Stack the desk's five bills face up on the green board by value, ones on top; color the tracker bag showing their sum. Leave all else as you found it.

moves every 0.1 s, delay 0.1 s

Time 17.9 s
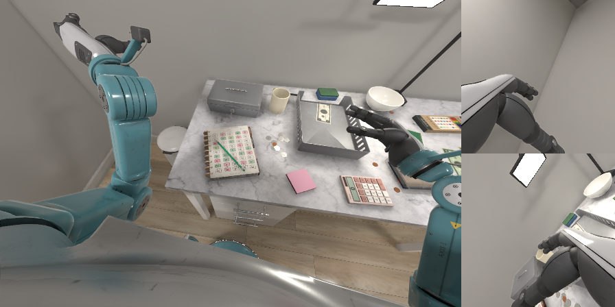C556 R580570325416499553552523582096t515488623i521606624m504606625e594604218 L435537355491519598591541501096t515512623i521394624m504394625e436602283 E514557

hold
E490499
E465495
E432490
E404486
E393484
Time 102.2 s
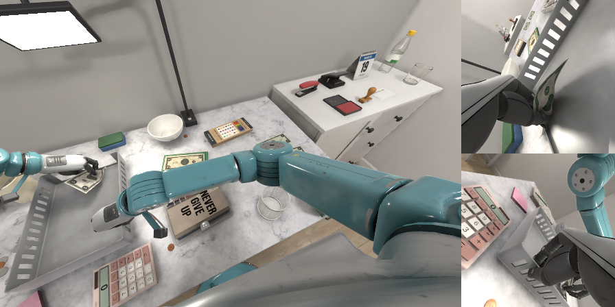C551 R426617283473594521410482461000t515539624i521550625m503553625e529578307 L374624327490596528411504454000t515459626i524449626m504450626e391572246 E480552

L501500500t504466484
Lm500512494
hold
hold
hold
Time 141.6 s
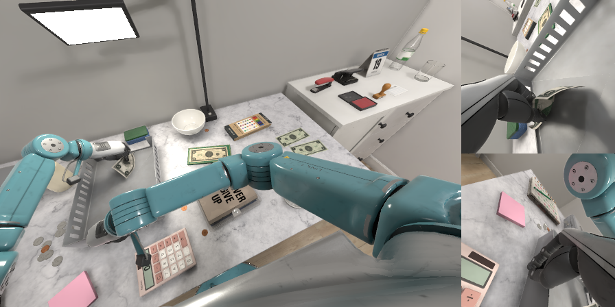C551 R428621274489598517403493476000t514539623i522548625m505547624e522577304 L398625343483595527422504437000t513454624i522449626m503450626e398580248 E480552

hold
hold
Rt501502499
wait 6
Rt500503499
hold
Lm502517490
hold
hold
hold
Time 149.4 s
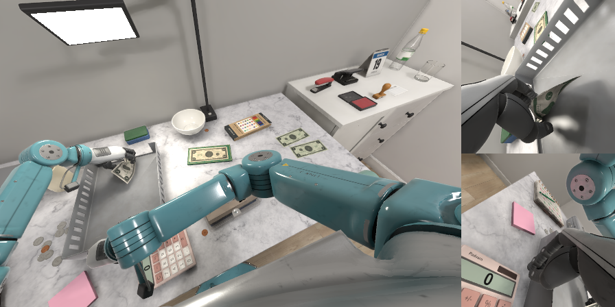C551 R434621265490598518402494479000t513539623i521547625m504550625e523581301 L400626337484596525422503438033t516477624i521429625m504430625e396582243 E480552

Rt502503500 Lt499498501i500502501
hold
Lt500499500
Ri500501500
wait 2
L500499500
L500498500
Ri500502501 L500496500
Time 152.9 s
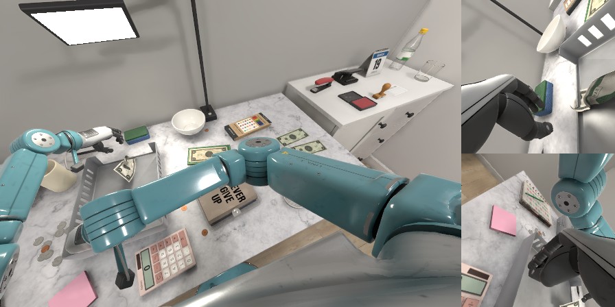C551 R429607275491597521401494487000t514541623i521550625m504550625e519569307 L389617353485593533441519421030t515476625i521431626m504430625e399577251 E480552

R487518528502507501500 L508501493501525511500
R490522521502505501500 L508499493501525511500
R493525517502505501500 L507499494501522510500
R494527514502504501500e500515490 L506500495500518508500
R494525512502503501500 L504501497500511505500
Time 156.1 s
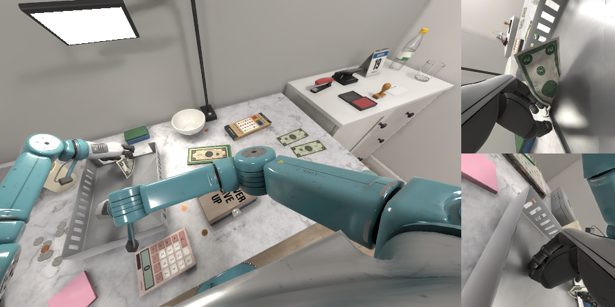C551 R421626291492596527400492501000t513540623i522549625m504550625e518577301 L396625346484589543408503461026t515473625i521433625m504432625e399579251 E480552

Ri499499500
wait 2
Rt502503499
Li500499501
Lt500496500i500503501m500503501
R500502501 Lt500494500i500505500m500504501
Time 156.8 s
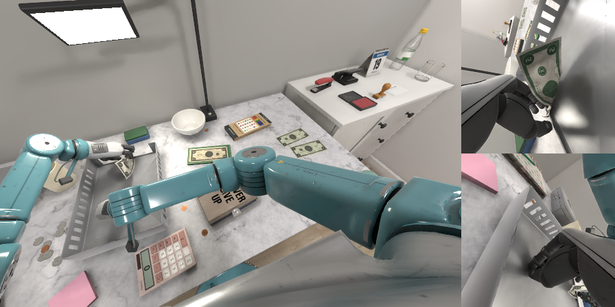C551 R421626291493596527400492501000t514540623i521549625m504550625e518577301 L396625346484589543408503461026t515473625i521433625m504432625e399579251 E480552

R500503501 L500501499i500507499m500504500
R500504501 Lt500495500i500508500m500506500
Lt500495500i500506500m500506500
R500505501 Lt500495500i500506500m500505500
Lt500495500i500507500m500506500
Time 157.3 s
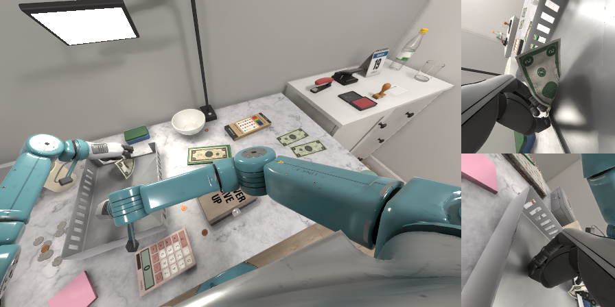C551 R421627291492596527400492501000t514540623i521549625m504550625e518577301 L396625345484589543408503461010t515466625i521442626m504440626e399579251 E480552

R501505501 Lt500495500i500506500m500506500
Rt501502499 Lt500495500i500508499m500506500
Ri501500500 Lt500494500i500507498m500506500
Lt500493499m500506499
Lt500493499m500506499
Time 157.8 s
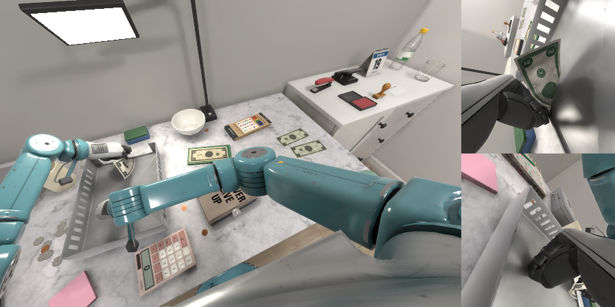C551 R421627291492596527400491501000t513539623i521548625m504550625e518577301 L396625345484589543408503461000t515460625i522450625m504448626e399579250 E480552

Lt501487495i498508497m500504498
Lt503472488i497518492m500508495
Lt506459477i496526485m501512492
Lt508460476i496527484m502512492
Lm502512493
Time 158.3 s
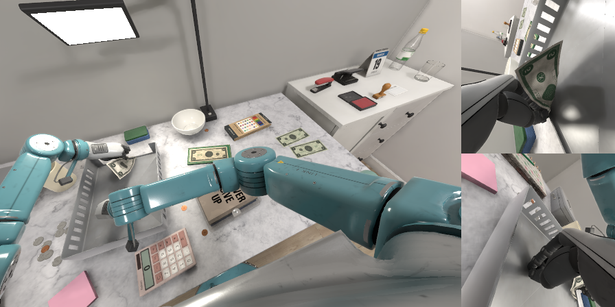C551 R421626292492596527400491501000t513539623i522548625m504550625e518577301 L396625345484589543408503461000t512454624i521453625m503453624e399579251 E480552

Lt508464478
Li496524486
hold
hold
L499500502
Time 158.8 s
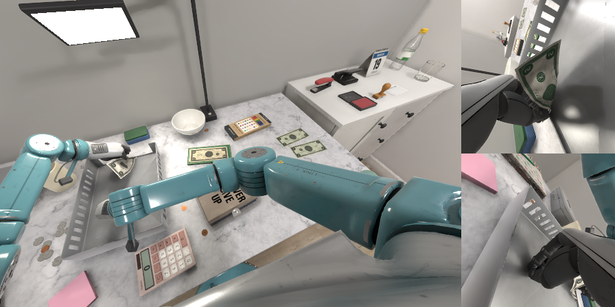C551 R421626291492596527400491501000t513539623i522548625m504550625e518577301 L396625345484589543408503461000t513452623i521454624m504452625e399579251 E480552

L498500503
L497500504
L497499504
L497499504
L497499504
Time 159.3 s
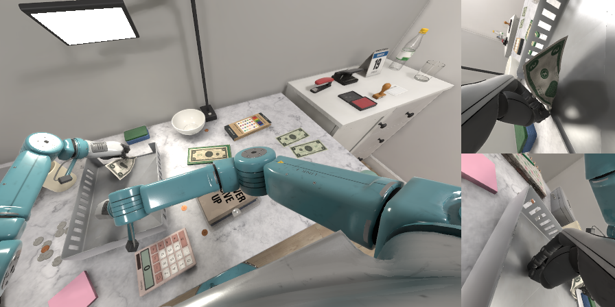C551 R421626291492596527400491501000t513539623i522548625m504550625e518577301 L395624347484589543408503461000t513452623i521454624m504452625e400578252 E480552

L497499504
L498499503
L499500502
hold
hold
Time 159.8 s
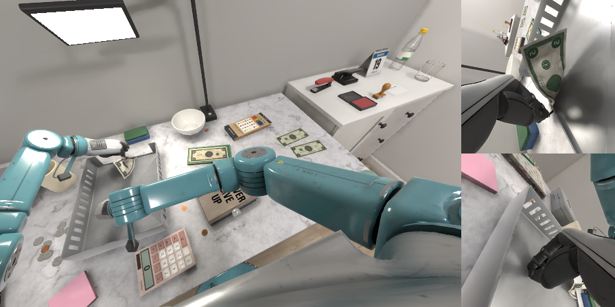C551 R421626291492596527400491501000t513539623i522548625m504550625e518577301 L394624348484589543408503461000t513452623i521454624m504452625e400576255 E480552

hold
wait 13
L500500500498497500500t507465479
L500499500497492500500t506474486i497515492m501507495
L500499500495487500500t503499497i499497499m500490501
L499500500494484500500t502520502i500479502m500482501
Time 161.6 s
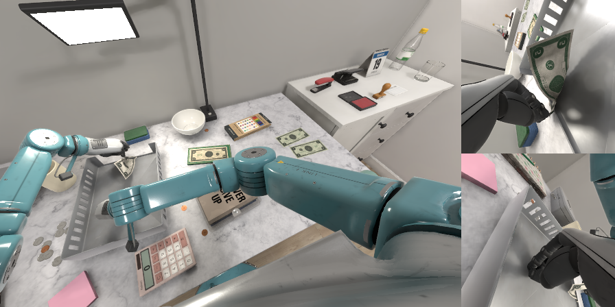C551 R421626291492596527400491501000t513539623i522548625m504550625e518577301 L394623348481590539411501454000t513452623i522453625m504451625e400576254 E480552

L499501499493482499500t502527502i499477501m500478502
L498500499493481499500m500486500
L498500499493480499500i500490500m500493499
L498500499493480498500
L499500498493480497500
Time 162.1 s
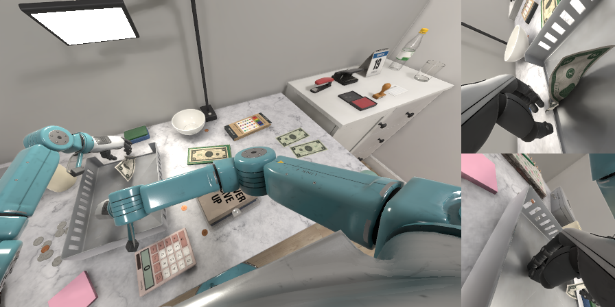C551 R421626291492596527400491501000t513539623i522548625m504550625e518577301 L393623347472594519432495427034t515477625i521429626m504429625e399577252 E480552

L500499497493480497500
L500499497494482497500
Rt502503500 L499499497495484497500
L499500496496488497500
L499500496497491498500
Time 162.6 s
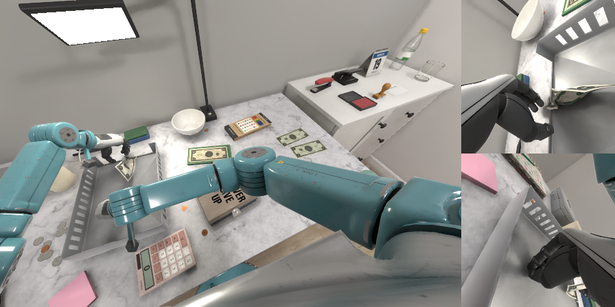C551 R421626291492596527400491501000t514539623i522548625m504550625e518577301 L393623344475597500459489410035t515478625i521428626m504429625e400577253 E480552

L499501497499495499500
L500501498
L500502498
hold
Rt501502499
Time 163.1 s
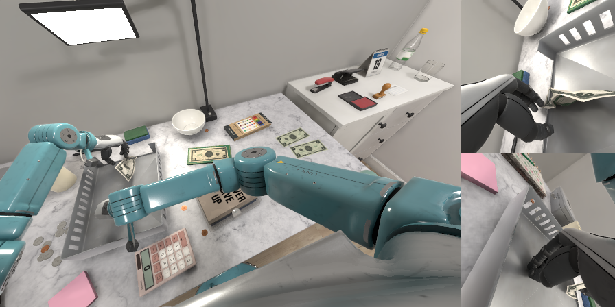C551 R421626291492596527400491501000t514540623i522548625m504550625e518577301 L393623343476597497464488407035t515478625i521428626m504429625e400578252 E480552

L500501501
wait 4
Ri500501500 L502501500
L504502499
L506502499
L506501500
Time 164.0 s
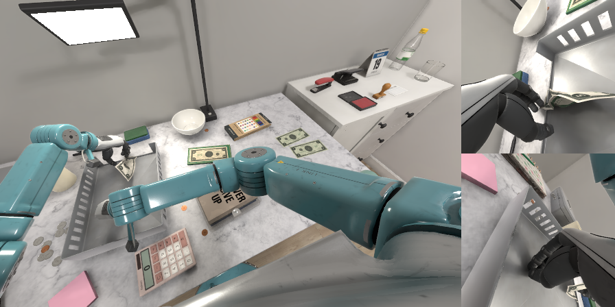C551 R421626291492596527400491501000t514540623i522548625m504550625e518577301 L394624343476597497464488408035t515478625i521428626m504429625e400579252 E480552

L506501501
L504502502
L502504503
L500505503
L500506503
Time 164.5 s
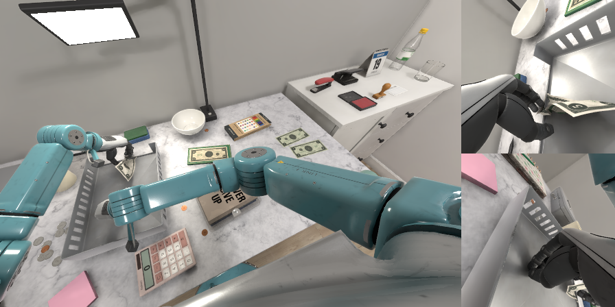C551 R421626291492596527400491501000t514540623i522548625m504550625e518577301 L397625343476597497464488408035t515478625i521428626m504429625e401579253 E480552

L500506502
L500506501
L500505500
L500504500
L500505500
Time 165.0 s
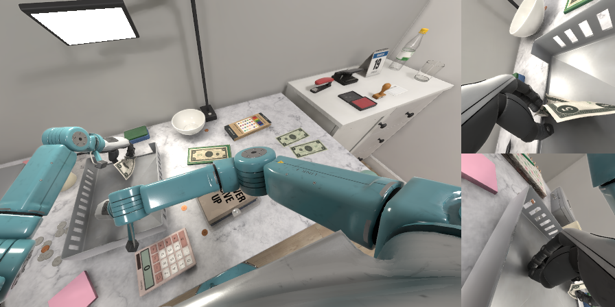C551 R421627291492596527400491501000t514540623i522548625m504550625e518577301 L397627344476597497464488407035t515478625i521428626m504429625e402580253 E480552

hold
L499505499i500499500
hold
hold
Li500498500
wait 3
L499506499i501498501
L499507499
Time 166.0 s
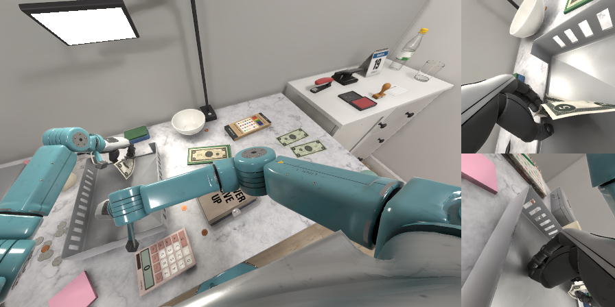C551 R421627291492596527400491501000t514540623i522549625m504550625e518577301 L397627344476597498464489407035t515479625i521429625m504429625e402580253 E480552

L499507500i501497501
L498508500498500500500
L497508501i501495502
L497508501
L497508502i500493502
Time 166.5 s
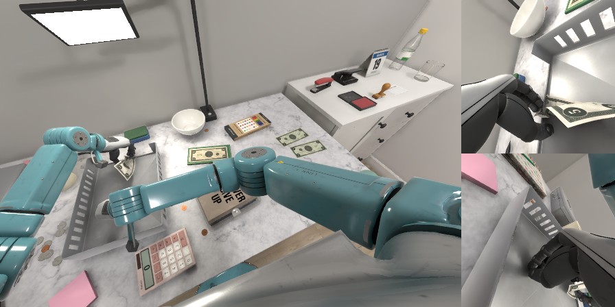C551 R421627292492596527400491501000t514540623i522549625m504550625e518577301 L397627345477597498463489408033t515479625i522432625m504429625e403580254 E480552

L496508502i500491502
L495508502i500490502
Ri500499500 L496508502i499489502
L497508502i499488502
Li499487501
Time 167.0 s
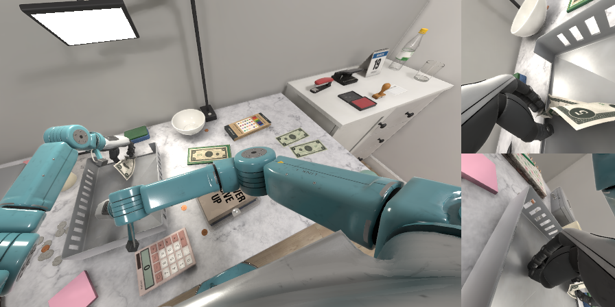C551 R421627292492596527400491501000t514540623i522548625m504550625e518577301 L396627347477597498463489408033t515479625i521433625m504429625e403579256 E480552

Li500486501
Li500486501
Li501486502
Li501486502
hold
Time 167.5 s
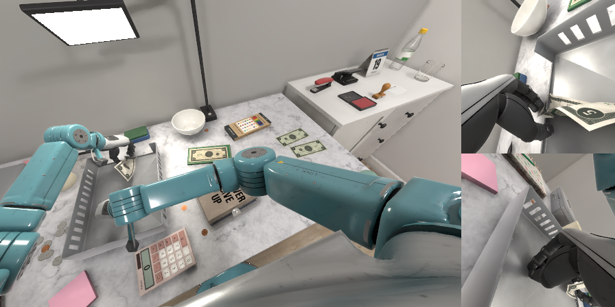C551 R421627292492596527400491501000t514540623i522548625m504550625e518577301 L396627347477597498463489408034t515479625i521430625m504429625e403578256 E480552

Li501486502
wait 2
L499506499i501486501
Ri500501500 L500502499
L500496499
Ri500501500 L501489499i501493500
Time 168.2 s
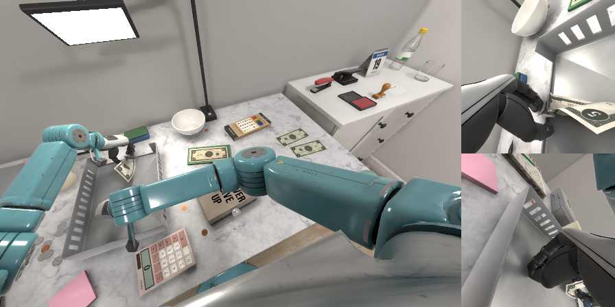C551 R421626291492596527400491501000t514539623i522548625m504550625e518577301 L396626346477597497464488408039t515479625i521420626m504429625e403578256 E480552

L500482499i500503500
L500482499i500510499
L500489500i499511499
hold
Li500504500
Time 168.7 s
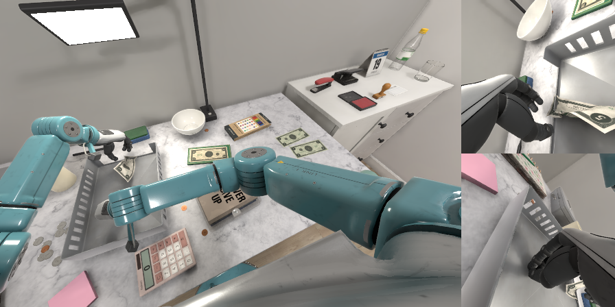C551 R421627291492596526400491501000t514540623i522548625m504550625e518577301 L396620346476597496464488408037t515479625i521425626m504429625e402576256 E480552

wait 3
L499501500
hold
hold
L501501499502507499500
L502501498504514497500
L502500497506520496500
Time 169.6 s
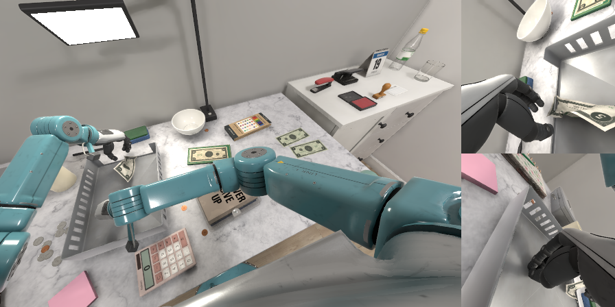C551 R421627291492596526400491501000t514540623i522548625m504550625e518577301 L396620346477597498460489409035t515479625i521428626m504429625e401577255 E480552

L503500495506522496500
L505503490506521496500
L508506485505518497500
L508509485503511498500
L506512488
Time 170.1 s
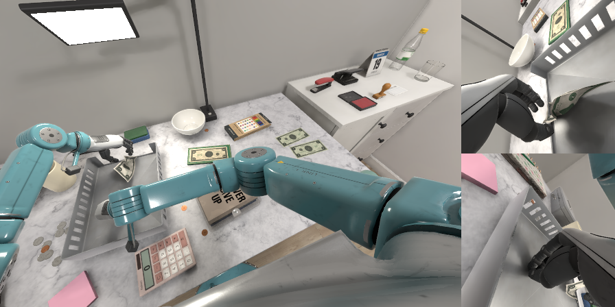C551 R421627291492596526400491501000t514540623i521548625m504550625e518577301 L399620342486598516430501428035t515479625i521428626m504429625e398579250 E480552

L504513493
L501512497
L500507500
L500503500
hold
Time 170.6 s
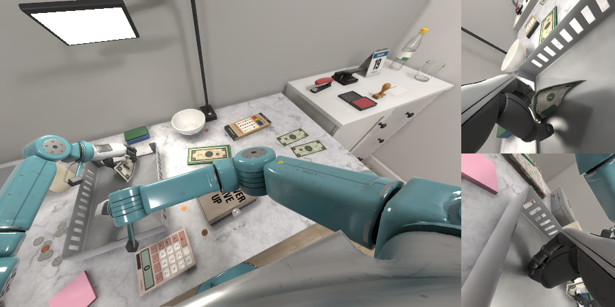C551 R421627291492596526400491501000t514540623i521548625m504550625e518577301 L401626338487598517428502431035t515479625i521428626m504429625e398582246 E480552

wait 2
L500501500t500497500i500503500m500502500
L501501500t500495500i500506500m500505500
Lt500494500
Lt500495500i500506500m500505500
Lt500495500i500506500m500505500
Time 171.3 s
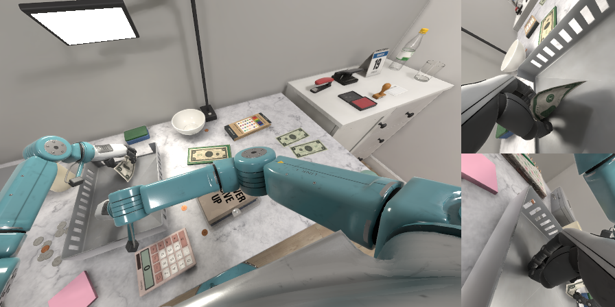C551 R421627291492596526400491501000t514540623i521548625m504550625e518577301 L401626338487598517428502431025t515474625i521434626m504433625e398582246 E480552

Lt500495500i500506500m500505500
L500500500t500495500i500506500m500505500
Lt500495500i500506500m500505500
Lt500495500i500506500m500505500
Lt500495500i500506500m500505500
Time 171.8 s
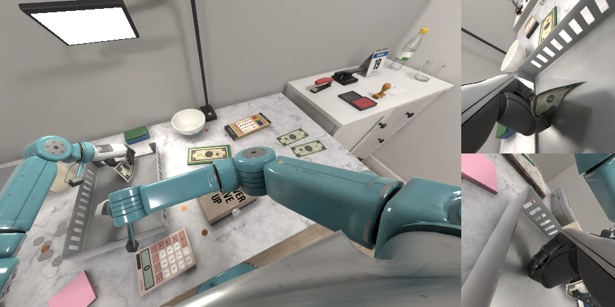C551 R421627291492596526400491501000t514540623i521548625m504550625e518577301 L401626338487598517428502431010t516466625i521443626m504441625e398582246 E480552

Rt501501499 Lt500494500i500507500m500505500
Lt500494500i500507499m500505500
Lt500494499i500506498m500506499
Lt499492499m500506499
Rt501502500 Lt500494499m500506499
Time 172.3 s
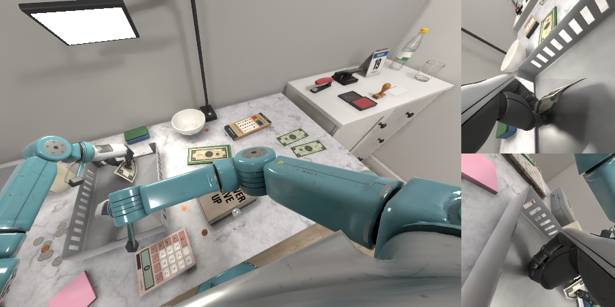C551 R421627291492596526400491501000t514539622i521548624m504550625e518577301 L401626338487598517428502431000t515461625i522449626m504447626e398582246 E480552

Lt500497499i499502500m500505500
L499499501t502483493i498511495m500505497
L499498503t504468485i497521490m501510494
L498496505t506456475i496528484m501513491
L497495507
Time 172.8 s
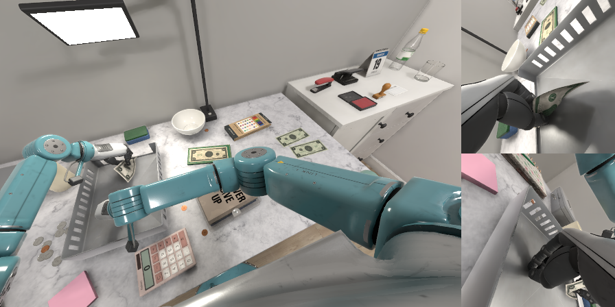C551 R421627291492596526400491501000t513539623i521548624m504550625e518577301 L401625339487598517428502431000t514460625i521450626m505451625e399582246 E480552

L496494509
L496495509
L496497508
L496498507
L497498506
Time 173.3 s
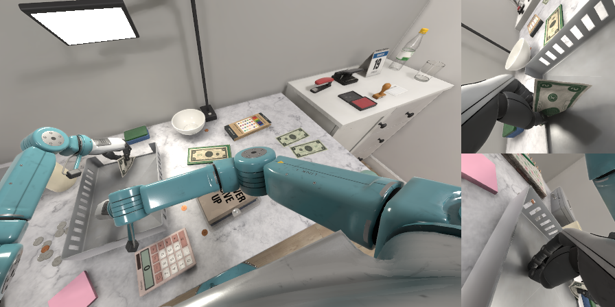C551 R421627291492596526400491501000t514539623i521548625m504550625e518577301 L399623343487598517428502431000t514459625i522449626m505451625e399579251 E480552

L498498504
hold
L499500501
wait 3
R501497502 L499500501
R501490505500502500500 L499500502
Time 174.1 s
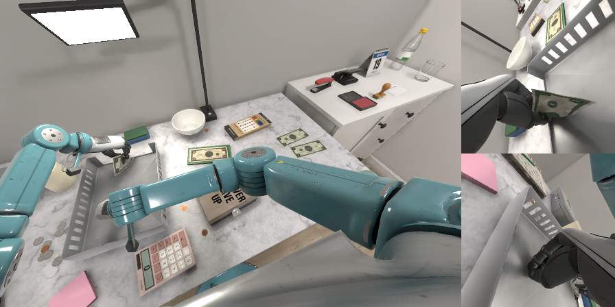C551 R421626291492596526400492501000t514539623i522549625m504550625e518577301 L399622344487598517428502431000t514459625i522449626m505451625e400578253 E480552

R500487517501508502500 L499500503
R501490531502514504500t501502500 L499500502
R501494539503517505500i500499500 L499500502
R500496540503518506500
R498498539503518506500t501502499e500500499
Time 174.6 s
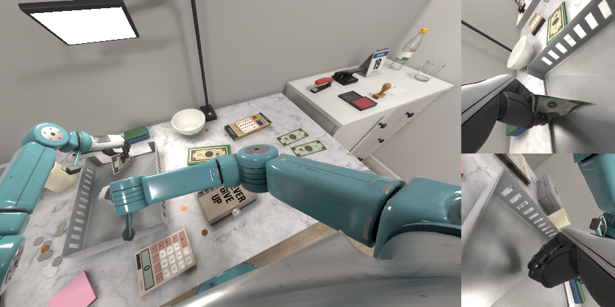C551 R421622303493595530402487518000t514540623i522550625m504550625e519576302 L398622345487598517428502431000t514459625i522449626m505451625e401577254 E480552

R497500539503517506500i499498499e496494501
R494502539503515507500e492490500
R492503537504514507500t501502500e490494496
R493505530503511505500e489498492
R494507521502507504500
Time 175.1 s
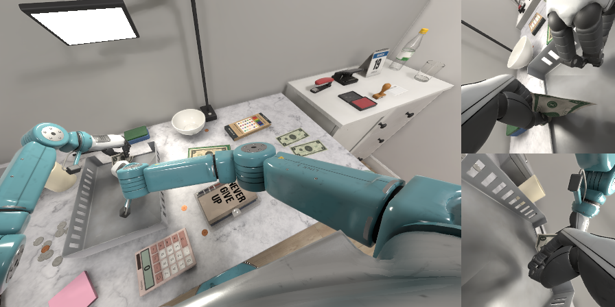C551 R419622324492592537414474544000t514540623i521550625m504550625e516574302 L398622345487598517428502431000t514459625i522449626m505451625e401577254 E480552

R496509513501504502500
R498510508501502501500
R499508503t502503499
R500506501
R500506500
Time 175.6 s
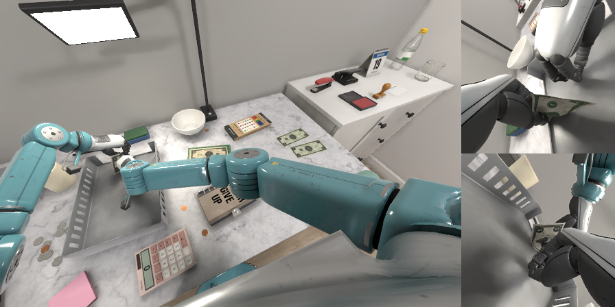C551 R417626331491591539419471550000t514540623i521550625m504550625e513574298 L398622345487598517428502431000t514459625i522449626m505451625e401577254 E480552

R500507500t502508498i499493498m500498499
R500508500t504522490i498484492m501493495
R501510500t507534481i497475486m501488492
R501511500t507534480i497475486m501488493
R502512500i497476486
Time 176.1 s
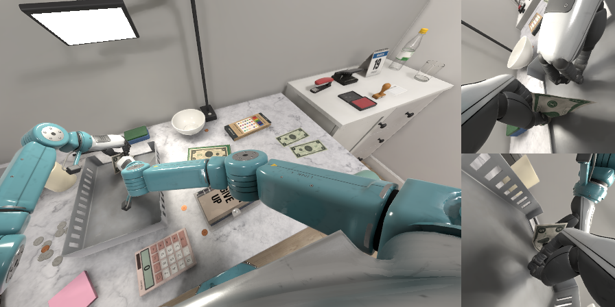C551 R416627331490591540419469550000t513545622i521549625m505550624e512575297 L398622345487598517428502431000t514459625i522449626m505451625e400577254 E480552

R502513500
Rm499487492
Rt507532482
hold
Rt507528483i498479488m500488493
Rt505518490i499486493m500492496
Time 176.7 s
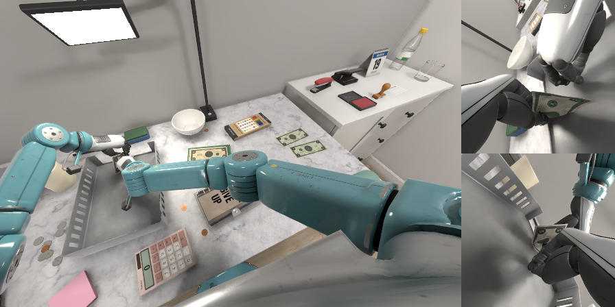C551 R416627331490591540419469550000t512548621i521548624m504551625e512575297 L398622345487598517428502431000t514459625i522449626m505451625e400577254 E480552

Rt503513493i500490495m498493497
Rt503507496i502494498m497495498
Rt502499499i502499500m499498499
Rt500494501i499504502m501500500
L499501501
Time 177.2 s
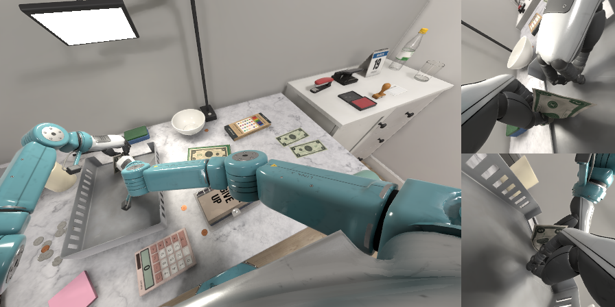C551 R416627331489591540419469550000t513547621i523545624m503551626e512575297 L398622345487598517428502431000t514459625i522449626m505451625e400577254 E480552

L498501502
hold
Rt501498500i502504501
hold
Ri502505502
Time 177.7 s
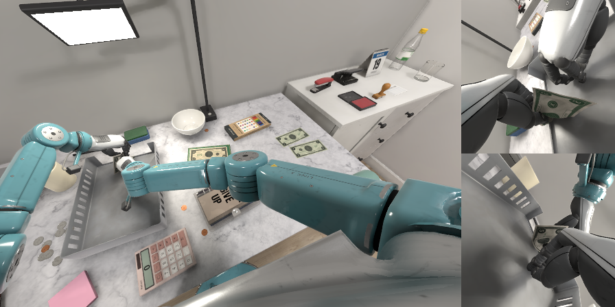C551 R416627331490591540419469550000t511543621i522545624m503552626e512575297 L398622346487598517428502431000t514459625i522449626m505451625e400577255 E480552

hold
R503514501t501498500 L500499501
R503515501m500499500 L500498501
R503516501 L499498501
R503517501 L498497501
R503518501 L498497501
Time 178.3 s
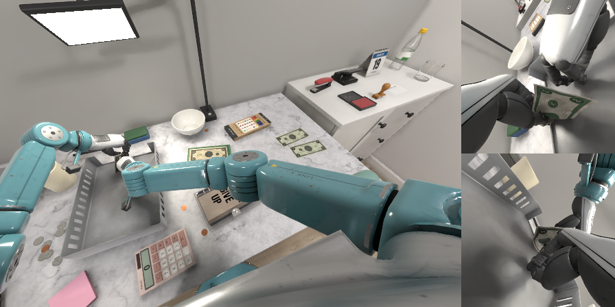C551 R416627331489591540419469549000t511542620i522546624m503551626e512575297 L398621346487598517428502431000t514459625i522449626m505451625e400577255 E480552

R503519501 L499497502
R503520501 L499496502
R504521501m500499499 L499496502
R504522502 L498496502
R504523502
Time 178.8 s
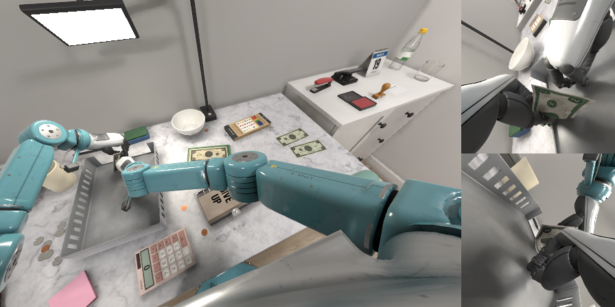C551 R415627331489591540419468549000t511542620i522546624m503551626e512575297 L398620346487598516428502431000t515458625i522449626m505451625e400576255 E480552

Rm500499500 L498497502
hold
hold
Rm501498499
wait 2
L499497501
L499496501
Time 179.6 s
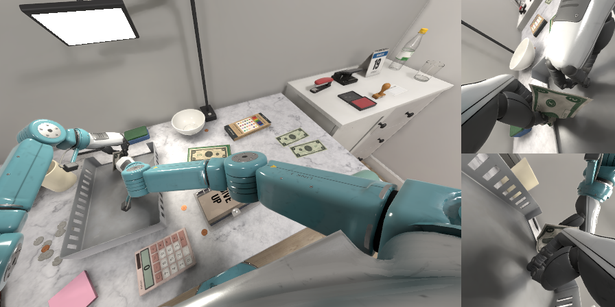C551 R415627331488591540419468549000t511542620i522546624m504550626e512575297 L398619346487598517428502431000t515458625i522449626m505451625e400576255 E480552

L499496502
L499495502
L499494502
L499493502
L499493502
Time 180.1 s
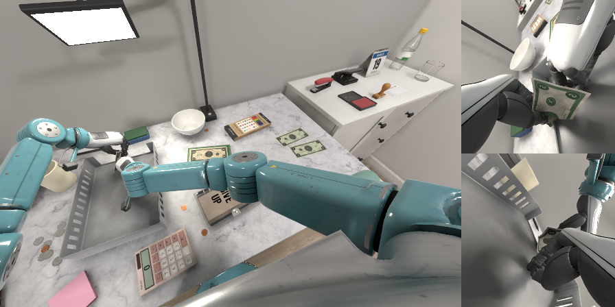C551 R415627331488591540419468549000t511542620i522546624m504550626e512575297 L398618346487598516428502431000t515458625i522449626m505451625e400576255 E480552

L500492502
L500491501
L500490501
hold
L500491502
Rt501500501
hold
